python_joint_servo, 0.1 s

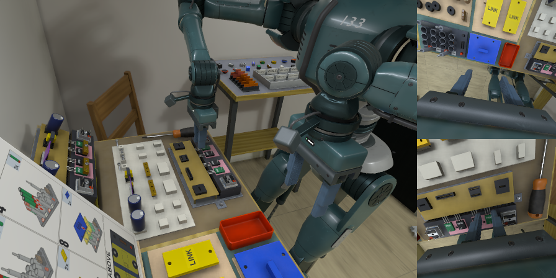R joints 94 33 -115 115 -97 68 -97, 372 -111 69, 0 0 -100, 1 -100 0, 22. L joints 95 73 -87 132 -83 95 -121, 329 274 216, 0 0 -100, 0 -100 0, 62. Torso joints 428. Base. Camera 609 520 534, -32 -76 -56, -94 35 6
right.servo_j([1.635, 0.579, -2.010, 2.015, -1.699, 1.184, -1.698])
right.gripper.move(0.022)
left.servo_j([1.664, 1.275, -1.513, 2.298, -1.452, 1.663, -2.107])
left.gripper.move(0.062)
torso.move(0.428)
base.move(0.000, 0.000, 0.000)

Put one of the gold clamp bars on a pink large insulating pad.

right.servo_j([1.622, 0.522, -1.981, 1.842, -1.633, 1.188, -1.825])
right.gripper.move(0.060)
left.servo_j([1.660, 1.276, -1.516, 2.299, -1.456, 1.660, -2.108])
torso.move(0.430)
